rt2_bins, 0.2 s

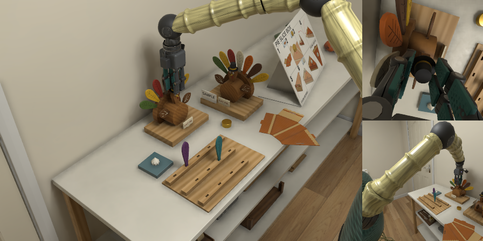R 885 -343 192, 0 0 -100, -98 21 0, 34. Base. Camera 201 707 966, 43 -68 -60, -86 -51 -4

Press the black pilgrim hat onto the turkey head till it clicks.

0 128 128 139 128 128 128 177 128 128 128
